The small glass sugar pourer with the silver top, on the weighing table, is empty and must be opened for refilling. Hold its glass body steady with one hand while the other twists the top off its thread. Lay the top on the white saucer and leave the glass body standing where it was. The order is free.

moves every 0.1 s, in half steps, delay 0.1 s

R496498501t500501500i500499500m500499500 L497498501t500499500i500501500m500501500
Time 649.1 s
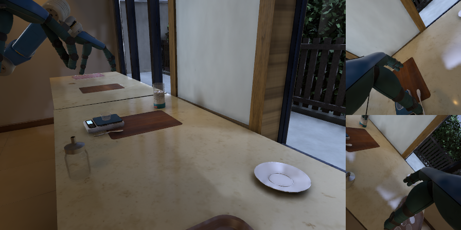C519 R436510354500600500580500560096t515488623i521606624m504606625e377403296 L429527459500600500420500440096t515512623i521394624m504394625e336515466

R499510504t500512501i500488501m500488500 L491508497495502496500t500496501i500505501m500505500e487508506
R503530510t500511501i500487501 L481524487484504490500i500506501e467520516
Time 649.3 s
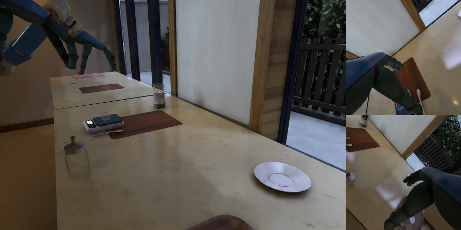C519 R436510354500600500580500560096t515489623i521604625m504606625e377403296 L429527459500600500420500440096t515511623i521395625m504394625e336515466

R506552519t500507501i500494501m500489500 L471544480474504485500t500494501i500505501m500505500e441534524
R505566529t500504500i500497500 L465554473467506480500t500494501i500503501m500501500e426548513
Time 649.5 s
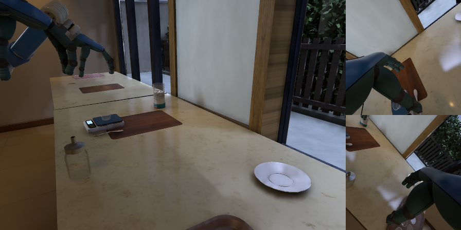C519 R436514355499600500580500560081t515498624i521594625m504596625e380406293 L427530457503600494419499442095t515509624i521400625m504398625e334517467

R502574543500502500500t500505501i500497500m500499500 L462566468461508478500t500485502i500508501m500504500e413564496
R498578554501506498500t500515501i500490500m500498500 L460574463457508477500t500495501i500503500m500502500e404572478
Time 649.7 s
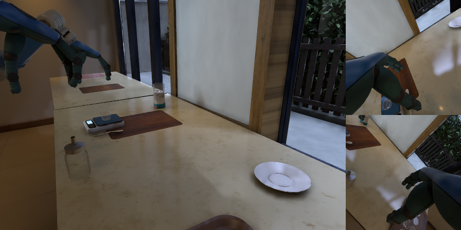C519 R437521358499600500580500560078t515500624i521593626m504593625e387415288 L424535454510598483417498444089t515504625i521402626m504399625e327521469

R491576563501524498500t500505500i500499500m500498500 L460576463458508475500t500489501i500507500m500505500
R486570567501550498500t500497499i500502500m500499500e587716487 L464572464458508475500t500507499i500495499m500501500
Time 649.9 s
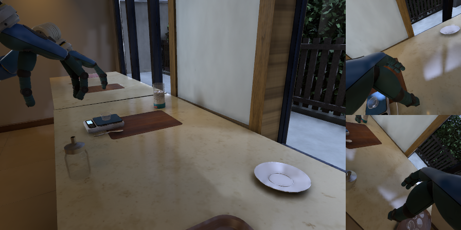C519 R437529363499600500582500557068t515507625i521588626m504592625e395428284 L421543450516594469416497446079t515498626i521406626m504401625e318528467

R479562573500572500500m500501500e593726532 L466572463460508476500m500499500e445530477
R473558586500584500500m500501500e598716591 L469578460457508477500m500498500e418538461
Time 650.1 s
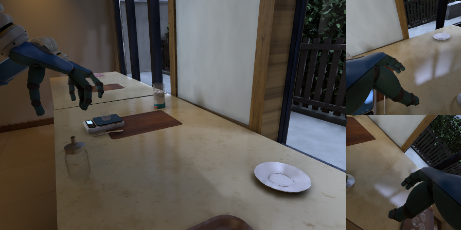C519 R436536369499600501591500541071t515505625i521591626m504592625e403448281 L418549446523587456414497449080t515499626i521405626m504403625e309533464

R468556595498588499500e589702640 L470584458454508474500m500499500
R463552602498590499500 L473588455453508471500
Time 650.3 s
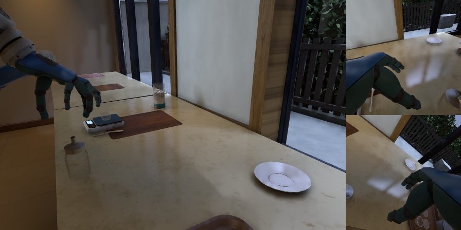C519 R434541377499600501599501515075t515502624i521592626m504592625e412468288 L416557441527578444412496452087t515504625i521402625m504401625e301537462

R459546596498586499500 L478584452455510472500
R457542589498580499500e532588672 L485578452456510474500
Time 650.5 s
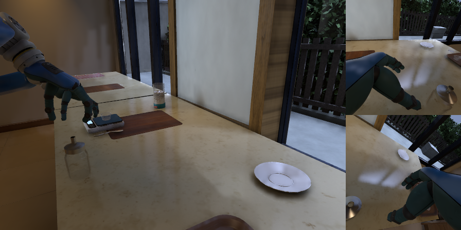C519 R431546386499600501599501485076t515501624i521592626m504592625e419487303 L414565436532566432411498455088t515504625i521401625m504401625e294540457

R459540577498572499500e547500666 L490570456461506478500
R470536564499564497500e547456647 L498562461470504483500
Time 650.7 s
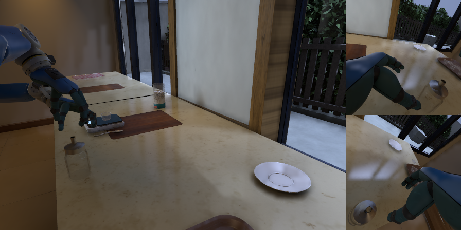C519 R427551395499600501592501461076t515501624i521592626m504592625e421499319 L412572431535553423409499458088t515504625i521401625m504402625e291540456

R477536549498558499500e527466619 L503554461479502488500e520508473
R482536534500548500500e506494582 L506542464e522506472
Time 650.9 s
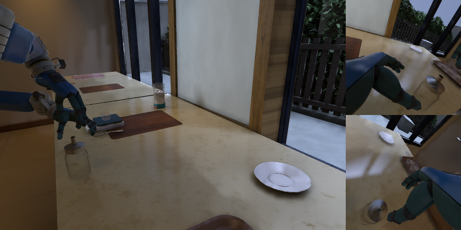C519 R424555401500600500582500443076t515501624i521592626m504592625e426494334 L413578428536544418409499459088t515504625i521401625m504401625e291541455

R487532521500538500500e495510553 L506530470497500497500e519504477
R491520508502522501500e493512525 L503514480
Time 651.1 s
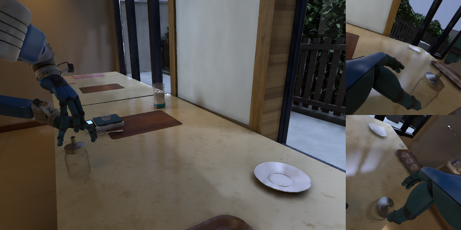C519 R423558404500600500572500431076t515501624i521592626m504592625e427493343 L413582425537540416409500459088t515504625i521401625m504401625e293541452

hold
hold
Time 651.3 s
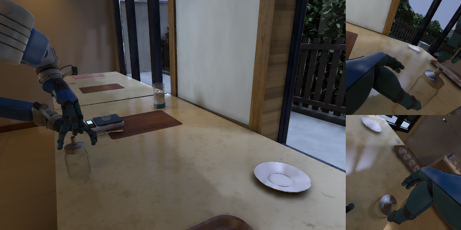C519 R422560405500600500568500426076t515501624i521592626m504592625e426494346 L414583423537540416409500459088t515504625i521401625m504402625e294542451

hold
hold
hold
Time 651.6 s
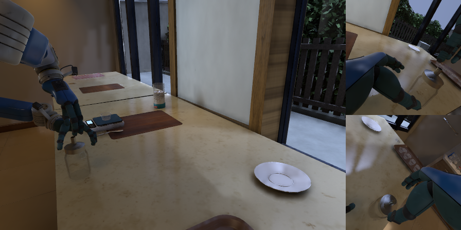C519 R422560405500600501568500426076t515501624i521592626m504592625e426495346 L414583423537541417409500459088t515504625i521401625m504401625e294542450

R498496499 L497494501
R496494499
hold
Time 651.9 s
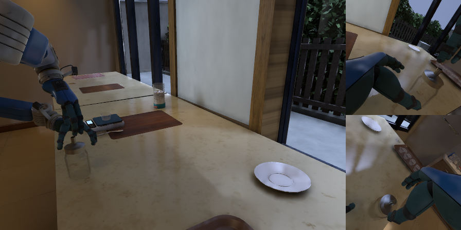C519 R422560405500600501568501426076t515501624i521592626m504592625e426495346 L414583423537541417409500459088t515504625i521401625m504401625e294542451

L498496499
hold
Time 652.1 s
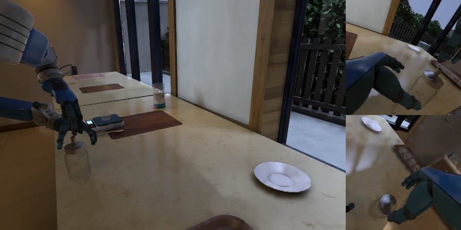C519 R422560404500600501568501426076t515501624i521592626m504592625e426494346 L414583423537541417409500459088t515504625i521401625m504401625e294542451

hold
R498510499 L505508480
R499524497 L514518460
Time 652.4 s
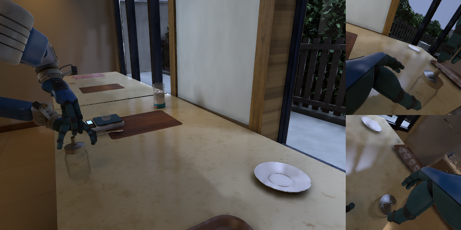C519 R422560404500600501568501426076t515501624i521592626m504592625e426494346 L414583423537541417409500459088t515504625i521401625m504401625e294542451

R499536497498500499500 L520526441
R499540496 L523528438
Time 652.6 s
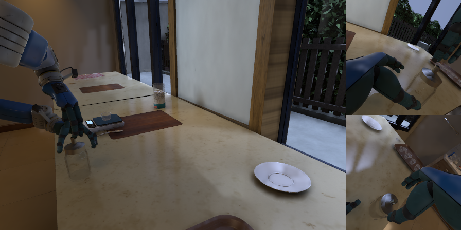C519 R422563404500600501568500426076t515501624i521592626m504592625e426495346 L415585419537540416409500459088t515504625i521401625m504401625e296542448

R499540497 L522528442
R499538497 L520524448t500496500i500505500m500505500
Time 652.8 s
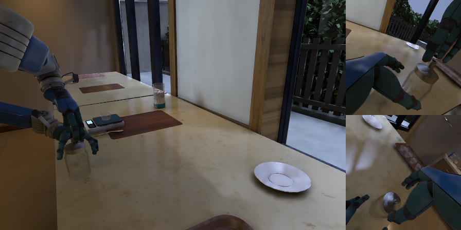C519 R422567404500600500568500426076t515501624i521592626m504592625e425497346 L418588413537540416409500459088t515504625i521401625m504401625e299542444

R498534499e494512504 L516518459
R498530499t500506500i500496500m500495500e496510507 L512512466i500505500m500505500e527496484
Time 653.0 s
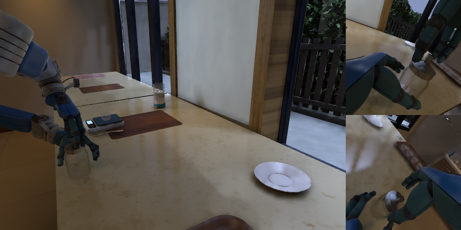C519 R422571404500600500568500426076t515501624i521592626m504592625e424499347 L420591408537540416409500459083t515502625i521404625m504404625e302542440

R497524501e496508507 L506506481t500497500i500505500m500505500
R497520501t500506500m500495500 Lt500497500i500505500m500505500
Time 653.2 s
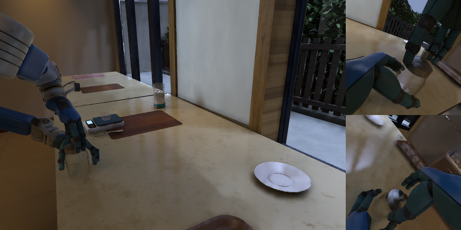C519 R422574404500600500568500426071t515504624i521590626m504590625e423500347 L421592405537540416409500459079t515500625i521407625m504407625e305542438

R496512501t500501500i500496500m500495500 Lt500497500i500505500m500505500
Ri500496500m500495500 Lt500497500i500505500m500505500
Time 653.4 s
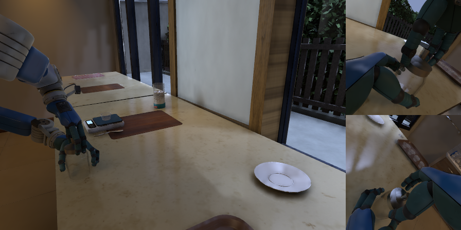C519 R422576404500600500568500426066t515506624i521588626m504587625e423501348 L421592405537541417409500459073t515498625i521411625m504410625e305542438

Rm500495500 Lt500497500i500505500m500505500
Ri500496500m500495500 Li500505500m500505500
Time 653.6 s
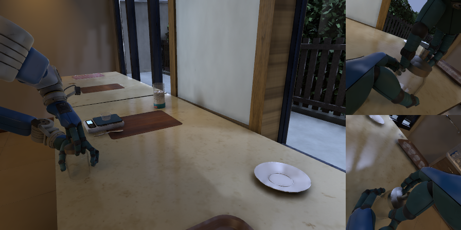C519 R422576404500600500568500426063t515506624i521585626m504584625e423501348 L421592405537541417409500459069t515497625i521413625m504413625e305542438

Ri500496500m500495500 Lt500497500i500505500m500505500
Ri500496500m500495500 Li500505500m499500500
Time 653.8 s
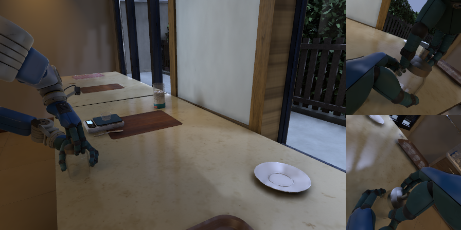C519 R422576404500600500568500426061t515506624i521583626m504581625e423501348 L421592404537541417409500459065t515496625i521416625m504415625e305542438

Ri500495500m500495500 Lt500501500i500501500m499500500
Ri500495500m500495500 Lt500484499i500509499m500505499
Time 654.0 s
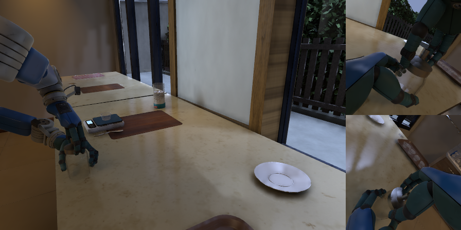C519 R422576404500600500568500426059t515506624i521581626m504578625e423501348 L421592404537541417409500459064t515496625i521418625m504416625e305542438

Ri500495500m500495500 Lt502466496i500520497m501512498
Ri500494500m500500499 Lt503454490i499528494m501516497
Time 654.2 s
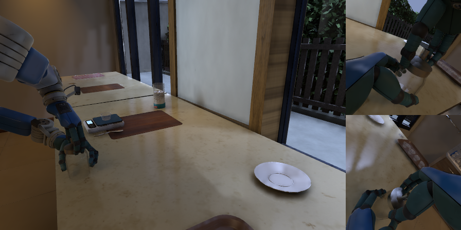C519 R422576404500600500568500426056t515505624i521577626m504576626e423501347 L421592404537541417409500459061t515494625i521418625m504417625e305542438

Ri500494499 Lt503457491i499528494
R497498501500492500500t500503500i500499499m500499499 Lt503455489i499531493m500518496
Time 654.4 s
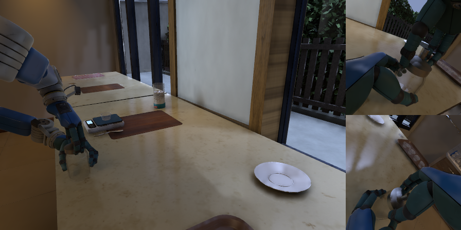C519 R422576404500600500568500426056t516505624i521575626m504576625e423501347 L421592404537541417409500459059t515492625i521419625m504417625e305542438

R497498501500478500500t500520499i500490498m500493499
R497496501500462500500t501536495i499480495m500487498
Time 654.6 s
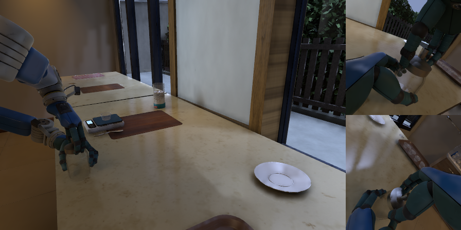C519 R422576404500600500570500428055t516505624i521575625m504576625e423501347 L421592405537541417409500459059t515492625i521419625m504417625e305542438

R498496499500448500500t502547489i499471491m500484496
R497496501500440500500m501485495e517466482
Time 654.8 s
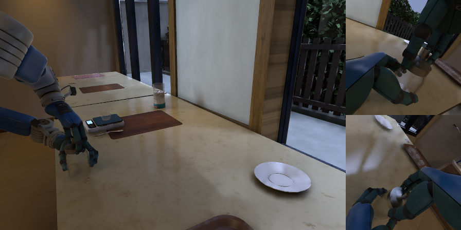C519 R422576404500600500579500438051t519508624i521574625m503574625e423500346 L421592405538541417409500459059t516492625i521419625m504417625e305542438

R497496501501432498500t497546487i500469490m501484495
R497496503501422498500t492546487
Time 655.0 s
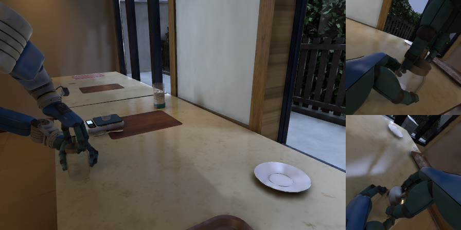C519 R422576404500600500589500455049t526509624i520574625m503572625e425497344 L422592405538541417409500458059t518492625i521419625m504418625e305542437

R495498502500412500500t488545487e519452462
R495498502500400500500t485545488m502487496
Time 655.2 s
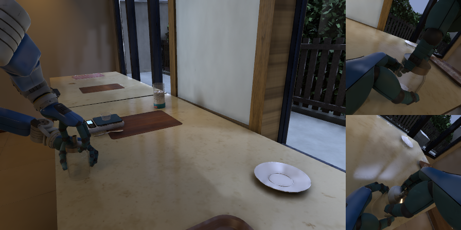C519 R422576404501600500597499478048t528510624i520575625m502571625e426494342 L422592405539541417409500458059t518492625i521419625m504418625e305542437

R494498500500388500500e517434444
R496496499500382500500
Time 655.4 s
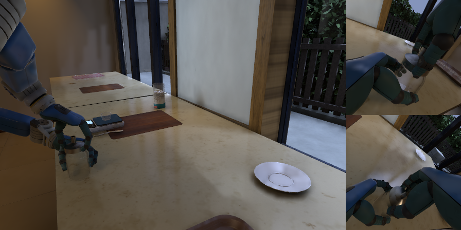C519 R422576405500600500599500510050t518509625i521574625m503574625e428489338 L421592404538541417409500458059t516492625i521419625m504418625e305542437

R497496497498380499500t498545487m502482494e509426444
R495498496498382499500
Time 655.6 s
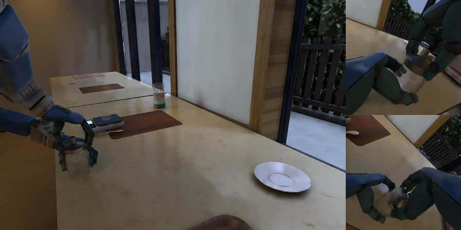C519 R422576405501600500588499548050t511510624i522574625m504575626e430482332 L421592404538541417409500459059t516493625i521419625m504418625e305542437

R496498494499382502500t504544488i498470490e505428468
R498498495499384502500
